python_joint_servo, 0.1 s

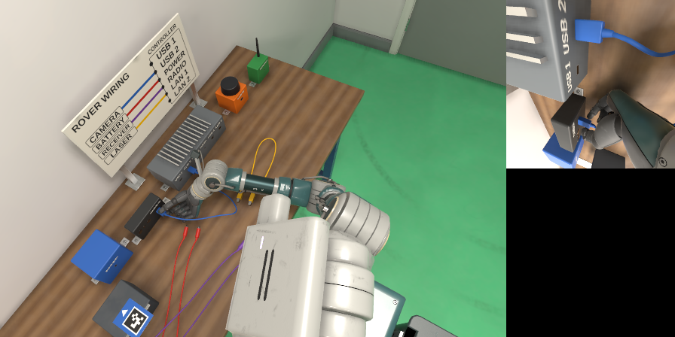R joints 15 27 -20 99 -122 61 -41, 578 -62 866, 55 83 -6, 3 -9 -100, 9, tips 15 30 124, 15 64 125, 6 43 73, -10 40 65, -22 39 59. Torso joints 716. Base. Camera 66 55 1804, 32 -35 -88, -85 -52 -11
arm.servo_j([0.263, 0.475, -0.346, 1.726, -2.135, 1.060, -0.713])
arm.gripper.move(0.009)
arm.move_thumb(0.015, 0.030, 0.124)
arm.move_index(0.015, 0.064, 0.125)
arm.move_middle(0.006, 0.043, 0.073)
arm.move_ring(-0.010, 0.040, 0.065)
arm.move_little(-0.022, 0.039, 0.059)
torso.move(0.716)
base.move(0.000, 0.000, 0.000)

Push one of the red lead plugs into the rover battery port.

arm.servo_j([0.248, 0.494, -0.334, 1.747, -2.120, 1.063, -0.713])
arm.gripper.move(0.008)
arm.move_middle(0.006, 0.043, 0.074)
arm.move_ring(-0.010, 0.040, 0.066)
arm.move_little(-0.021, 0.039, 0.059)
